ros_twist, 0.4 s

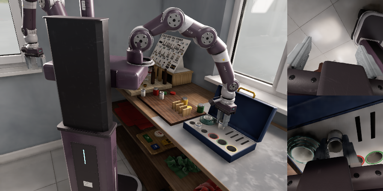R 153 -624 74, 0 -1 -100, -79 -61 0, 30. L 203 516 258, 0 0 -100, 0 -100 0, 94. Base. Camera -825 -400 645, 89 19 -42, 22 -97 3

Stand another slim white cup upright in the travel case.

right_twist: {linear: {x: 0.000, y: -0.001, z: -0.039}, angular: {x: 0.01, y: 0.00, z: 0.00}}
right_gripper: {position: 0.020}
left_twist: {linear: {x: 0.000, y: 0.000, z: 0.000}, angular: {x: 0.00, y: 0.00, z: 0.00}}
left_gripper: {position: 0.094}
cmd_vel: {linear: {x: 0.000, y: 0.000}, angular: {z: 0.000}}
